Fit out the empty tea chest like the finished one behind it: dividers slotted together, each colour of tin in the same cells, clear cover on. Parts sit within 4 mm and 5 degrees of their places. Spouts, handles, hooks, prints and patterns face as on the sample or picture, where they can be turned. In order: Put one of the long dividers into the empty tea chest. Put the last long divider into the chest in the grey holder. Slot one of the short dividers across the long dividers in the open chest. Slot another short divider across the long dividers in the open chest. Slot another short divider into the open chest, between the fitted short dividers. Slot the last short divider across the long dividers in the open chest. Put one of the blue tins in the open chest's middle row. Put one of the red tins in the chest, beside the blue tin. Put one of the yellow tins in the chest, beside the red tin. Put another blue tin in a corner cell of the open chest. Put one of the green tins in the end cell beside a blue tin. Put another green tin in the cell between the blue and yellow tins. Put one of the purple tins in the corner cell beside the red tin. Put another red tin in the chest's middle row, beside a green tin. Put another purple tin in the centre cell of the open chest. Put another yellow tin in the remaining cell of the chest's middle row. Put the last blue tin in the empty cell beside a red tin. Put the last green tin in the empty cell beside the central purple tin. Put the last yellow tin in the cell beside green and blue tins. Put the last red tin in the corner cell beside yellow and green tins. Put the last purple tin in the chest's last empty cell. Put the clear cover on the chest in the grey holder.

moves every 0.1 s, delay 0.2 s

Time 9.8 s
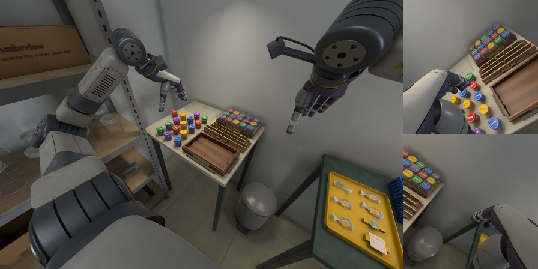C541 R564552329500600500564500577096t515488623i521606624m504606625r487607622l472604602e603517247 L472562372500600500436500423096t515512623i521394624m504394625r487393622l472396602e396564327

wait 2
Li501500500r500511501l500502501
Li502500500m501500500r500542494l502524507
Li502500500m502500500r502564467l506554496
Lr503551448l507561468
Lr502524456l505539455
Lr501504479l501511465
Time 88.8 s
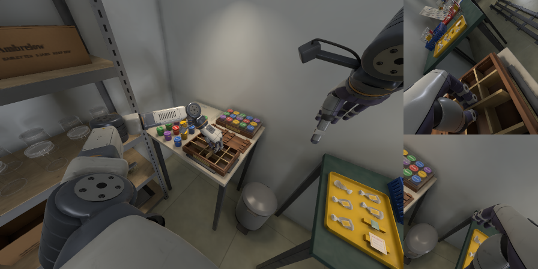C541 R575552320500600500564500577096t515488623i521606624m504606625r487607622l472604602e612518238 L515625369516599502418512555000t510459624i520447625m503444625r490459562l481466562e420574344

L496477494499505507500t501504500i502495500m502496500
L492487489499509511500t502506500i501494500m500495500r500500502l500499500
L491496489499509512500i500496500m499498500l499497498
L493498492499507510500t502503500m499500500l499497499
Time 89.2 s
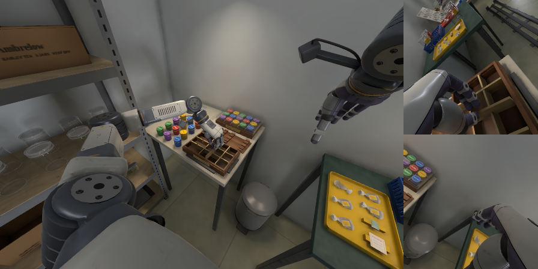C541 R575552320500600500564500577096t515488623i521606624m504606625r487607622l472604602e612518238 L514617367509600501420506560008t513464624i524442625m508440626r490459562l481466561e421572345

L496500496t501500500r500500502
L498500498l500499500
Lr500500502l500499500
L500500500500501500500
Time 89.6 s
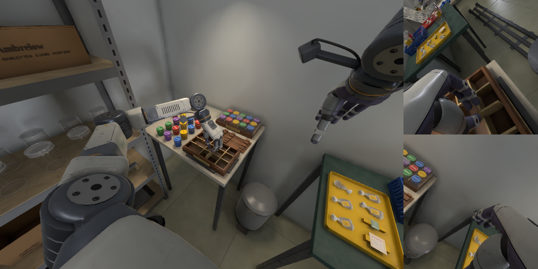C541 R575552320500600500564500577096t515488623i521606624m504606625r487607622l472604602e611518237 L511617364500600500424500565011t515466624i524440625m507440626r491459564l480463560e423571346

L500500500l500499500
hold
L500503500
L501509500500499500500l500499499
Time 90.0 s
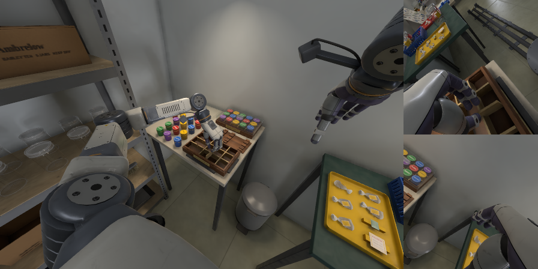C541 R575552320500600500564500577096t515488623i521606624m504606625r487607622l472604602e611518237 L511616364500600500424500565011t515466624i524440625m507440626r491459565l479462560e423571346

L501514501
L501514501
L500511501
L500506500
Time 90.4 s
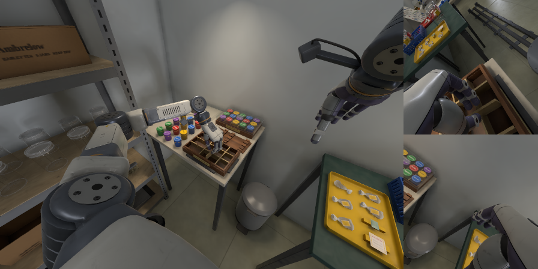C541 R575552320500600500564500577096t515488623i521606624m504606625r487607622l472604602e611518237 L512621364500600500424500565011t515466624i524440625m507440626r491459565l479461559e424573346

hold
hold
Lt500496500i500505500m500506499
hold
Li500505500m500505500
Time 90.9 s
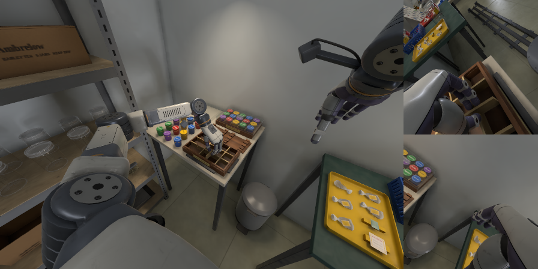C541 R575552320500600500564500577096t515488623i521606624m504606625r487607622l472604602e611518237 L512622364500600500424500565011t515466624i524441625m507440626r491459565l479461559e424573346

Lt500496500i500505500m500505500
Lt500498500i500505500m499500500
Lt502486495i498507497m499507496r500500499l500500499
Lt504471486i496513493m498514492r499500497l500500497
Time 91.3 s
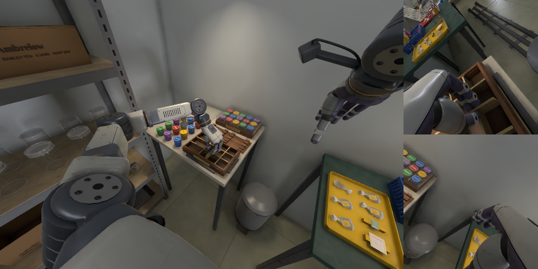C541 R575552320500600500564500577096t515488623i521606624m504606625r487607622l472604602e611518237 L512622364500600500424500565002t515462624i525446626m507446626r491459565l479461559e424573346

Lt506461476i495518489m498519488
Lt506463478r500500497
Lt506463478i495520490m500520488r500500497l501499498
Lt506464479i496522489l501499498
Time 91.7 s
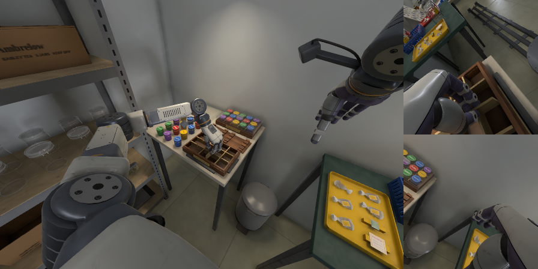C541 R575552320500600500564500577096t515488623i521606624m504606625r487607622l472604602e612518237 L512622364500600500424500565000t514459623i523446625m505446625r490459563l479461557e424573346

Lr500500497l501499498
Li494520490l500500498
Lr500499497l500500498
Ll502502503
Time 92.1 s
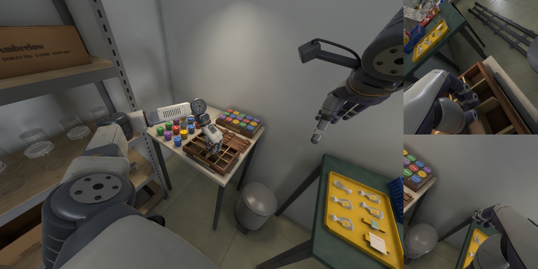C541 R575552320500600500564500577096t515488623i521606624m504606625r487607622l472604602e611518237 L512622364500600500424500565000t515459623i525447625m507446625r490459559l479460554e424573346

Ll502502504
Ll502502504
Ll502502504
Ll502502503
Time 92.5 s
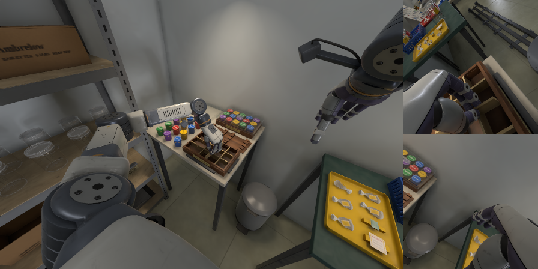C541 R575552320500600500564500577096t515488623i521606624m504606625r487607622l472604602e611518237 L512622364500600500424500565000t515459623i525447625m507446625r490459558l480463558e424573346

Ll502502503
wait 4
L500500500
L501500499500499500500
hold
L501500499500499500500
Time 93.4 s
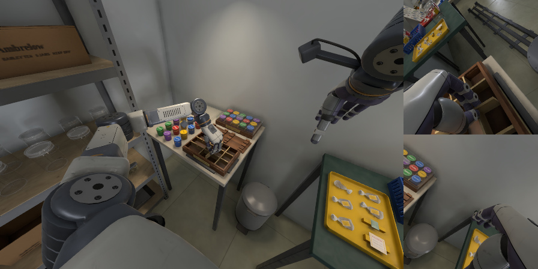C541 R575552320500600500564500577096t515488623i521606624m504606625r487607622l472604602e611518237 L512622364500600500424500565000t515459623i525447625m507446625r490458558l481465560e424573346

L502500499500499500500
L502500498500498500500
hold
hold
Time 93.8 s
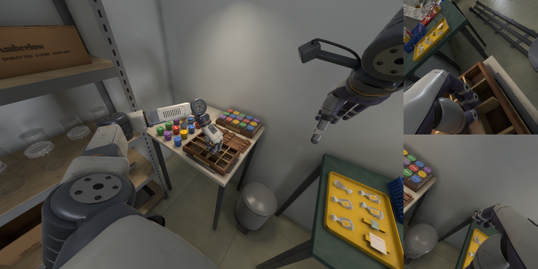C541 R575552320500600500564500577096t515488623i521606624m504606625r487607622l472604602e611518237 L512622364500600500423500564000t515459623i525447625m507446625r490458558l481465560e424573346

hold
L500500499497500497500
L500500500495500494500
L499500501495500493500
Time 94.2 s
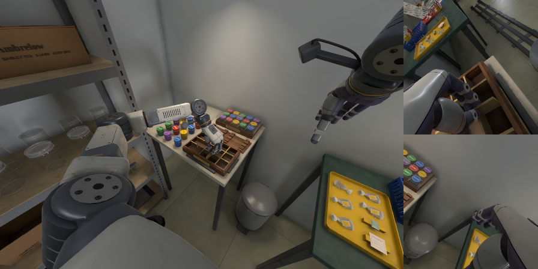C541 R575552320500600500564500577096t515488623i521606624m504606625r487607622l472604602e611518237 L512622364501600499422501563000t515459623i525447625m507447625r490458558l481465560e423573345

L499499501496500494500
L500500500497500496500
L501501499
L501502499
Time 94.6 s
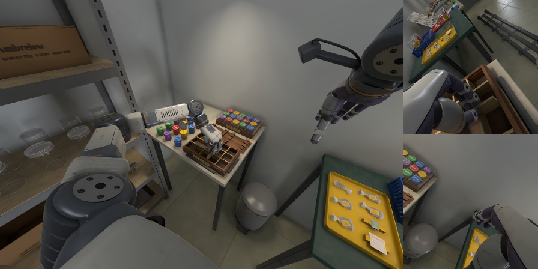C541 R575552320500600500564500577096t515488623i521606624m504606625r487607622l472604602e612518237 L513622364509599493422511562000t516459623i525447625m507447625r490458558l481465560e422574344

L501503499
hold
hold
hold
